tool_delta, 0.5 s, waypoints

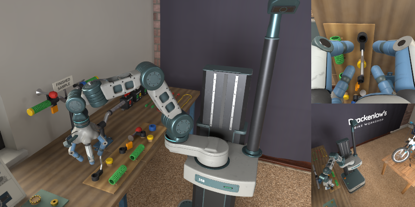R -282 632 860, 4 99 10, -37 -8 93, 55, tips 0 -37 157, 38 0 157, 0 38 157, -37 0 157. Base. Camera 1570, -1 42 91, 100 2 0

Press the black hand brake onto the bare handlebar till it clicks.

R499498566500501500501t500500500i500500500m500500500r500500500 B500500500
